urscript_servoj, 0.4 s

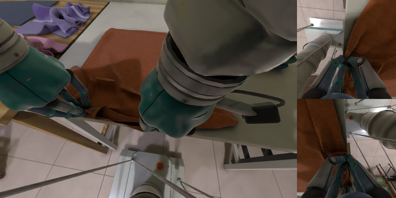R joints 56 17 -78 124 -128 95 161, 222 5 28, 2 15 -99, -65 76 10, 1, tips 0 -7 123, 7 0 128, 0 8 126, -7 0 128. L joints 18 37 -47 143 -139 110 125, 228 169 21, 4 -12 -99, 65 76 -6, 0, tips 0 8 124, 7 0 126, 0 -5 127, -9 0 126. Torso joints 407. Base. Head 9 57. Camera 145 10 225, 53 8 -84, 15 -99 0
servoj([0.9769, 0.2911, -1.3573, 2.1667, -2.2323, 1.6612, 2.8094]) # right
rq_move(252) # right
set_thumb([0.000, -0.007, 0.123]) # right
set_index([0.007, 0.000, 0.128]) # right
set_middle([0.000, 0.008, 0.126]) # right
set_ring([-0.007, 0.000, 0.128]) # right
servoj([0.3140, 0.6450, -0.8256, 2.5041, -2.4249, 1.9276, 2.1869]) # left
rq_move(255) # left
set_thumb([0.000, 0.008, 0.124]) # left
set_index([0.007, 0.000, 0.126]) # left
set_middle([0.000, -0.005, 0.127]) # left
set_ring([-0.009, 0.000, 0.126]) # left
set_torso([0.407])
set_base([0.000, 0.000, 0.0000])
set_head([0.1508, 1.0018])

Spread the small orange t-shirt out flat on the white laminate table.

servoj([0.9761, 0.2905, -1.3591, 2.1671, -2.2338, 1.6619, 2.8105]) # right
rq_move(167) # right
set_thumb([0.000, -0.031, 0.124]) # right
set_index([0.034, 0.000, 0.125]) # right
set_middle([0.000, 0.031, 0.123]) # right
set_ring([-0.033, 0.000, 0.124]) # right
servoj([0.2752, 0.6121, -0.7883, 2.5067, -2.4509, 1.9634, 2.1396]) # left
rq_move(172) # left
set_thumb([0.000, 0.031, 0.123]) # left
set_index([0.032, 0.000, 0.124]) # left
set_middle([0.000, -0.032, 0.125]) # left
set_ring([-0.032, 0.000, 0.123]) # left
